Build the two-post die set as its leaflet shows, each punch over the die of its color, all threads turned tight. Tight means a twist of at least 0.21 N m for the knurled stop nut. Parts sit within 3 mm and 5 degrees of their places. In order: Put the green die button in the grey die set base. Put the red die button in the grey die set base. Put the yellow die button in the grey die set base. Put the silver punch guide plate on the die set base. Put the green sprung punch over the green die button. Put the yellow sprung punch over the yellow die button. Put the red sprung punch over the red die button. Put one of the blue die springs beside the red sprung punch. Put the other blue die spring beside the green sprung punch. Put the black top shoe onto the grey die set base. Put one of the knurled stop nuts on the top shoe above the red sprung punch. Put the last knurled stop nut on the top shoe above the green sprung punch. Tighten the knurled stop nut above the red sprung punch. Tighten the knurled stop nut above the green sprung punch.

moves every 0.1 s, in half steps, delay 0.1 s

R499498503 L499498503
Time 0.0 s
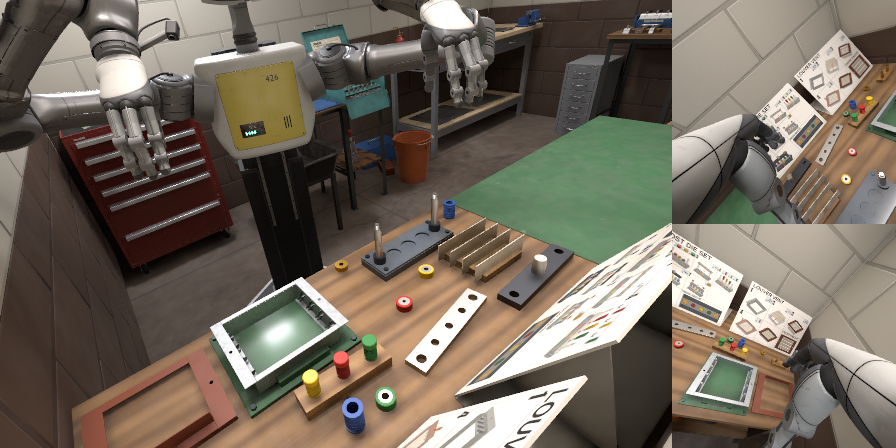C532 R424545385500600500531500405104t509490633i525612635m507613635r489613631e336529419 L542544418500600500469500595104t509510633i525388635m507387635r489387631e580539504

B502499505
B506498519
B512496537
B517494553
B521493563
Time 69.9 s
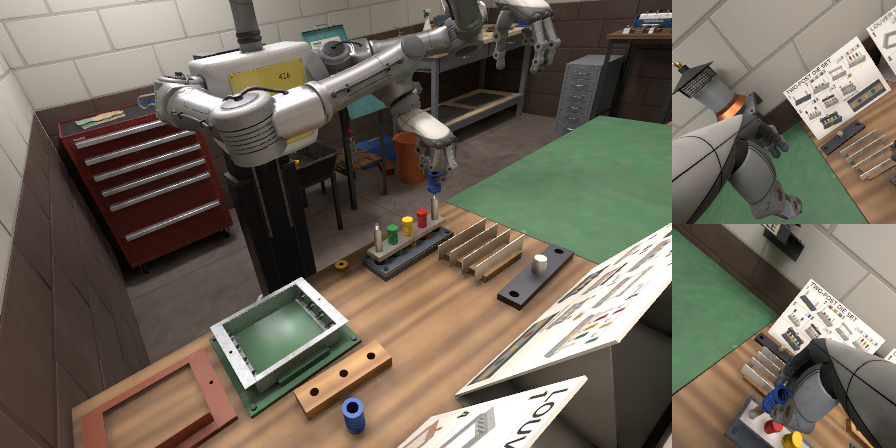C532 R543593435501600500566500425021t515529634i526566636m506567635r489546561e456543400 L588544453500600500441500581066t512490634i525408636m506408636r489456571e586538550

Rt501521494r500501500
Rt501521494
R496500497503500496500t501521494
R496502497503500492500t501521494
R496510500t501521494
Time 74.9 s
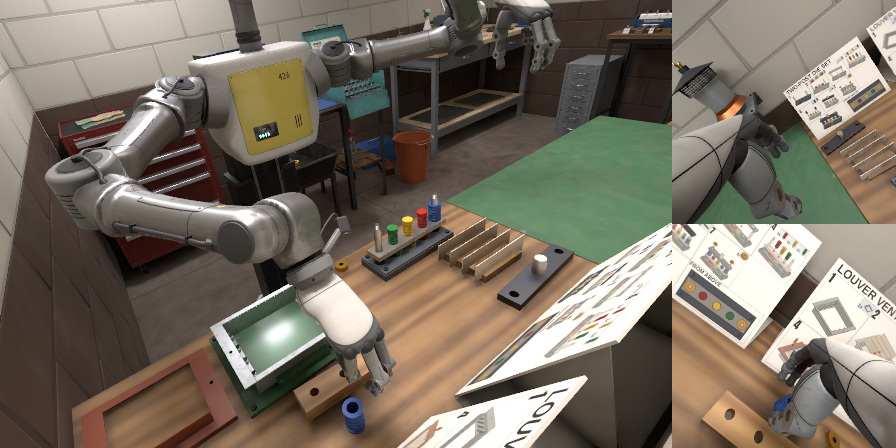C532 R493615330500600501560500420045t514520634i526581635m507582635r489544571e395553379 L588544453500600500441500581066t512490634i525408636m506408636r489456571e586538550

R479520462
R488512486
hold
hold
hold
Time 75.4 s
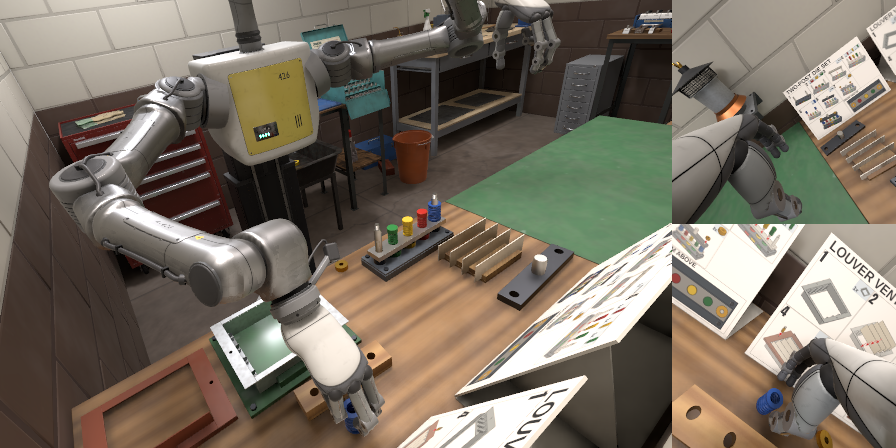C532 R489619323500600501559501419045t514520634i526581635m507582635r489544571e395556380 L588544453500600500441500581066t512490634i525408636m506408636r489456571e586538550

hold
hold
R501498502
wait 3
R499510503t500503500i500497500m500498500
R499522503t501504500i500496500m500496500
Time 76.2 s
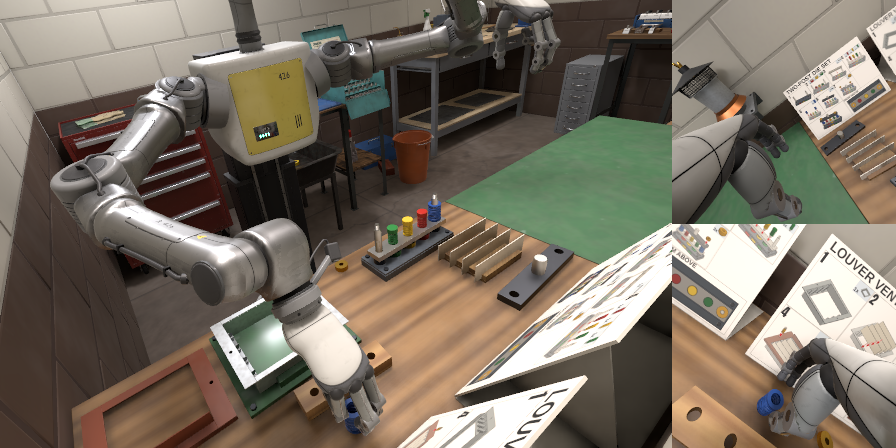C532 R489619323500600501559500419045t514520634i526581635m507582635r489544571e395556380 L588544453500600500441500581066t512490634i525408636m506408636r489456571e586538550

R499530503498500501500t501504500i500496500
R498526501t501504500i500496500m500496500
Ri500496500m500496500
R498504501t500503500i500496500
R499498503t500503500i500496500m500496500
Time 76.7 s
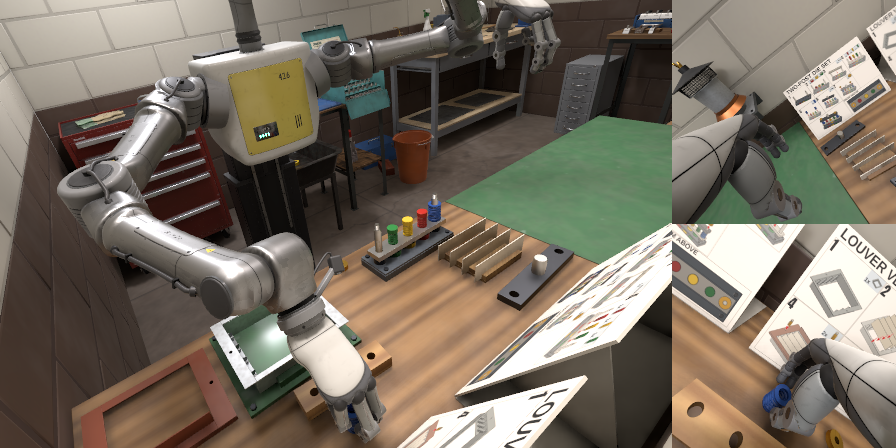C532 R489625323500600500559500419034t514525634i526575635m506576635r489544571e396559380 L588544453500600500441500581066t512490634i525408636m506408636r489456571e586538550

Rt500503500i500496500m500496500
Rt500503500i500496500
Rt501503500i500496500m500496500
Rt501504500i500496500m500496500
Rt500499500i500496500m500499500
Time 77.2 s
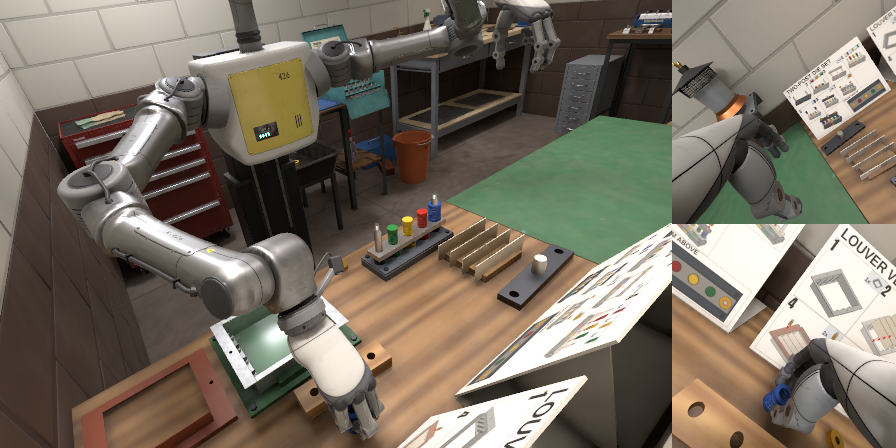C532 R489625323500600500559500419026t515529634i526570635m506571635r489544571e396559380 L588544453500600500441500581066t512490634i525408636m506408636r489456571e586538550

Rt500504499i500499499
R498496501t501513497i499496499m500496498r500500498
R498486501t502522494i498493498m500492497r500500497
R500474504t501518495r500500497
R506466521t501517495i499490497m500491497r500500497
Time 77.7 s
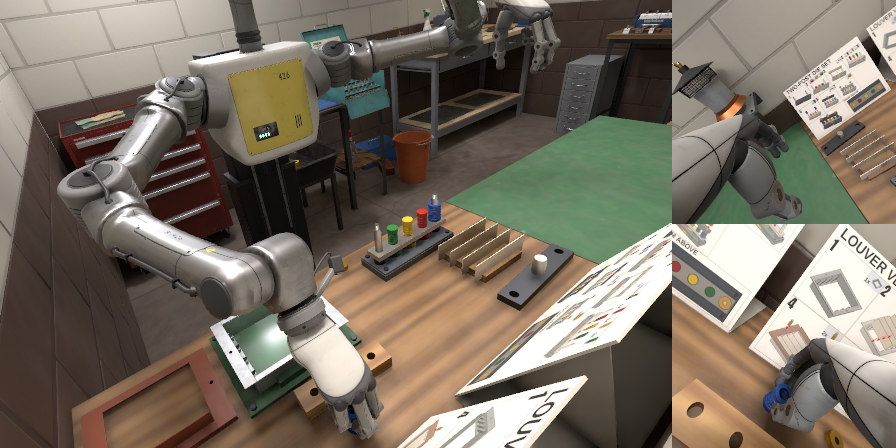C532 R489624323500600500559500419022t515531634i526569635m507570635r489544569e396559380 L588544453500600500441500581066t512490634i525408636m506408636r489456571e586538550

R515464539t501516496i499489497m500490497r500500497
R524456566t501519494i498488496m500489496r500500497
R529448589t501520494r500501497e501482497
R529448602t502520494i498490497r500501497e505480497
R526448606t502520494r500501497
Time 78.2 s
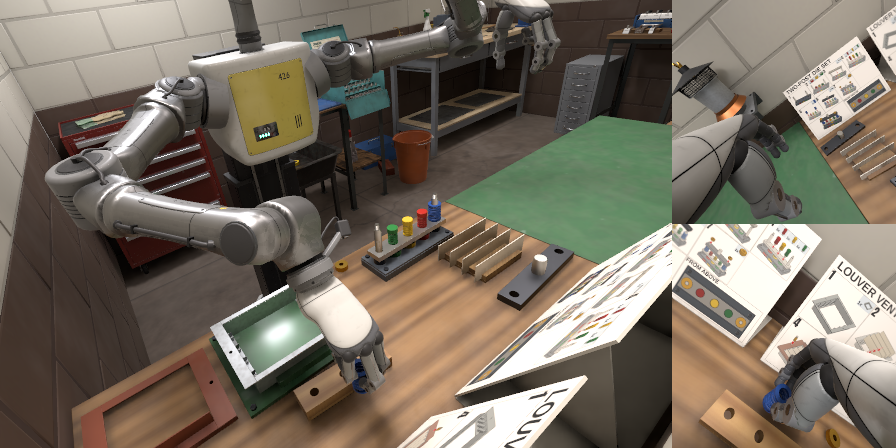C532 R494614335500600499559499419022t515531634i525568635m507569635r489544565e395553379 L588544453500600500441500581066t512490634i525408636m506408636r489456571e586538550

R523448609t502520494r500501497
R521452610t501520493
R520454611t501520493r500501498
R518456612t501520494r500501499
R516460613t501520494
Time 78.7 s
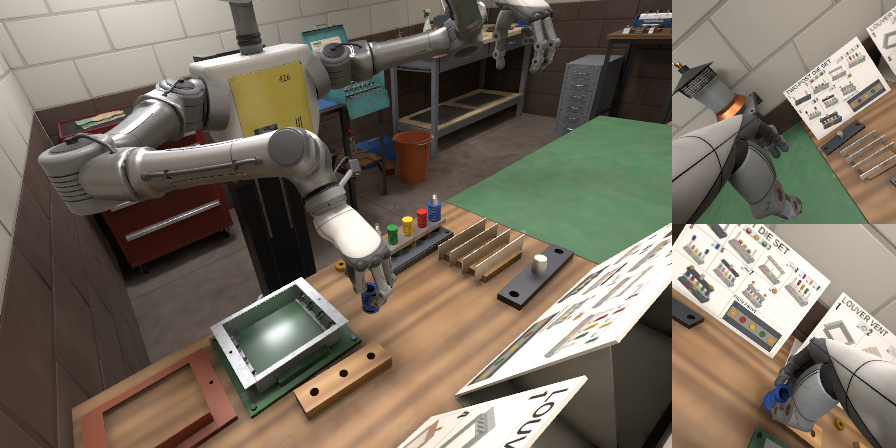C532 R500602362500600499558499419022t515531634i526568635m507569635r489546561e397546379 L588544453500600500441500581066t512490634i525408636m506408636r489456571e586539550

R517462614t501520494
R516466617t501520494
R515468615t501520494
R514478614t501520494
R513486607t501520494
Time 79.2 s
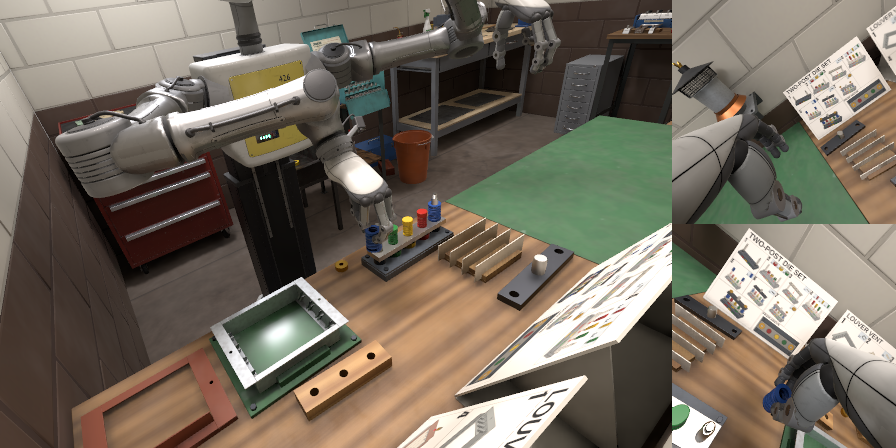C532 R504593391500600499558499419022t515531634i526568635m507569635r489546560e407540380 L588544453500600500441500581066t512490634i525408636m506408636r489456571e586539549

R510498582t501520494
R506504553t501520494
R502504526t501520494
Rt501520494
Rt501520494
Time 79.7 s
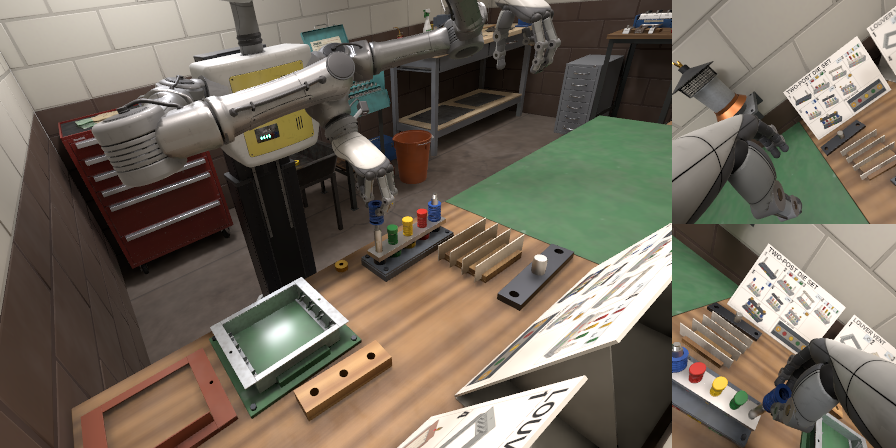C532 R507593409500600499558500419022t515531634i526568635m507569635r489546560e419539382 L588544453500600500441500581066t512490634i525408636m506408636r489456571e586539549

Rt501520494
Rt501520494
Rt501520494
R496500500t501520494
Rt501520494
Rt501520494
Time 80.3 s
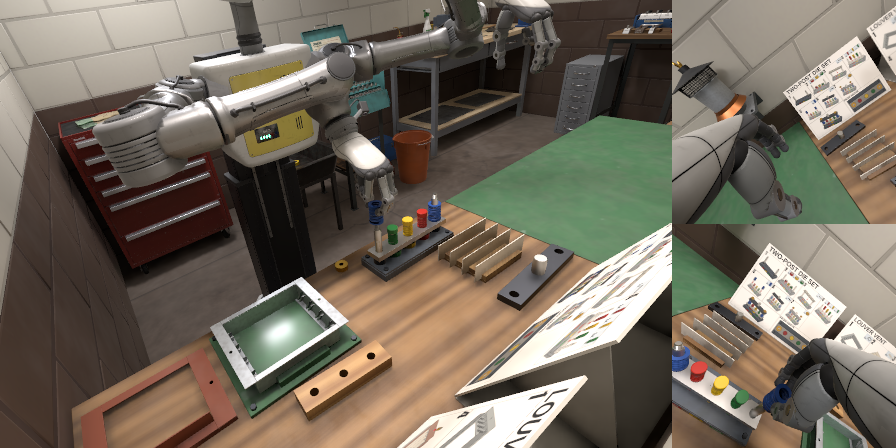C532 R507593409500600500559500419022t515531634i526568635m507569635r489546560e419539382 L588544453500600500441500581066t512490634i525408636m506408636r489456571e586539549

Rt501520494
Rt501520494
Rt501520494
R496498500499500498500t501520494
R496500502t501520494
R496508502499500498500t501520494
R498516501499500498500t501520494
R498520501t501520494
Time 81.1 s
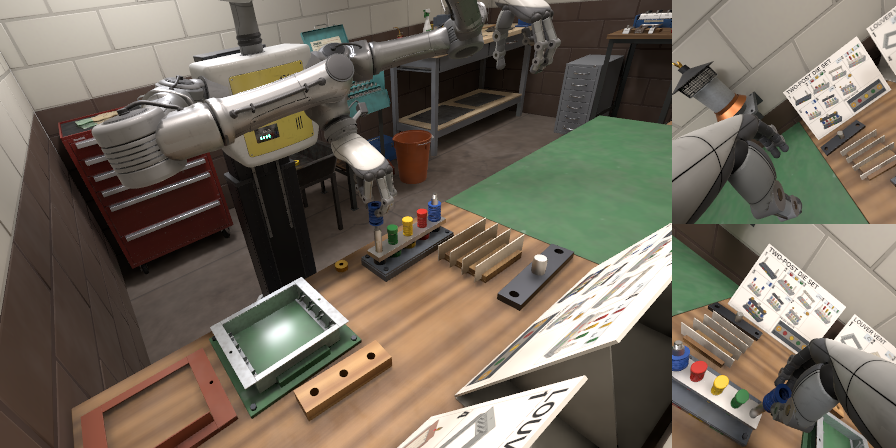C532 R507594409501600499559499419022t515531634i526568635m507569635r489546560e419540382 L588544453500600500441500581066t512490634i525408636m506408636r489456571e586539549

R498522501t501520494
R496528502t501520494
R496534502t501520494
R496540502t501520494
R498548501t501520494
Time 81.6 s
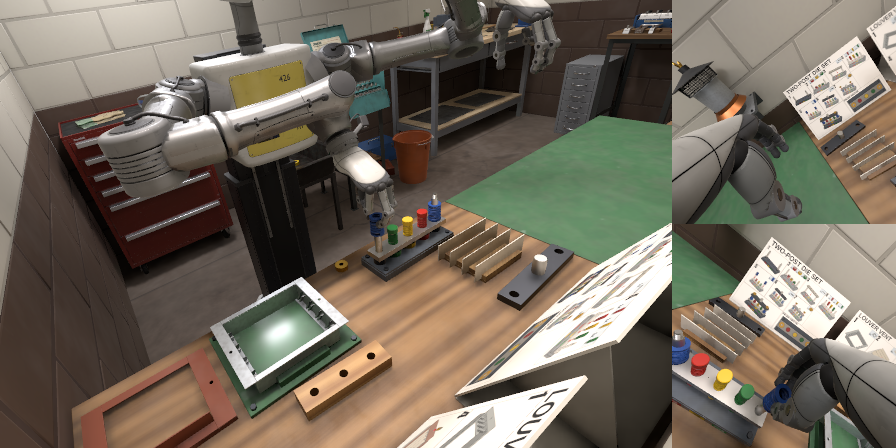C532 R507601409501600499559499419022t515531634i526568635m507569635r489546560e419544382 L588544453500600500441500581066t512490634i525408636m506408636r489456571e586539549

R497548499t501520494
R496538500t501520494
R496522500t501520494
Rt501520494
Rt501520494
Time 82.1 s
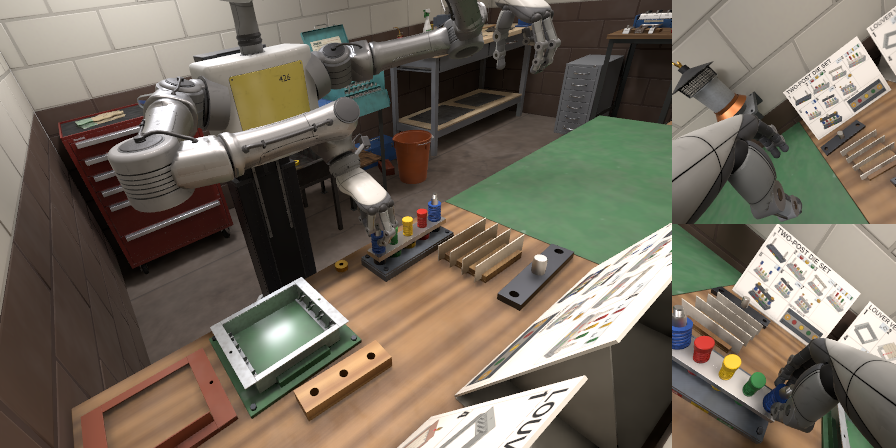C532 R507611409501600499559499419022t515531634i526568635m507569635r489546560e419550382 L588544453500600500441500581066t512490634i525408636m506408636r489456571e586539549

Rt501520494
R498498501t501520494
Rt500510497i499495498m500495498 L495510489
R498500501t500501500i500499500m500499500 L495530471
Rt500499500i500501500m500501500 L493554450
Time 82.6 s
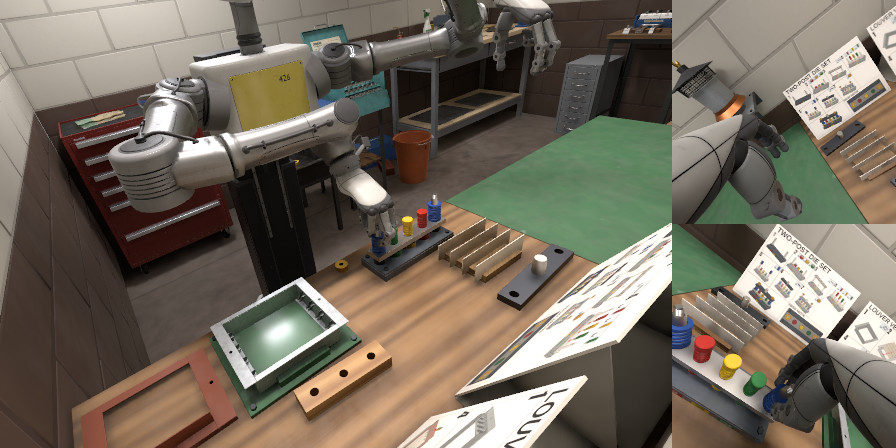C532 R507612409501600499559499419022t515530634i526568635m507570635r489546560e419550382 L588545452500600500441500581066t512490634i525408636m506408636r489456571e586539549

L491572433500498500500
Rt500500499i500501500m500501500 L488582423
R496498500t500499500i500501500m500501500 L489584420
R496490500t499496500i500506500m500505500 L490584422497498499500
R496478500t499491500i500510500m500509500r500498505 L491586424
